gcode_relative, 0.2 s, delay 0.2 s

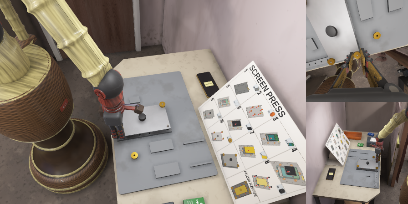R 520 -109 62, 0 0 -100, 20 -98 0, 24. Base. Camera 716 -440 779, -12 56 -82, 97 24 2

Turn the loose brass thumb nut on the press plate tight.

G91 G1 X-0.2 Y-0.5 Z0.1 A0.0 B0.0 C0.0 S38.5
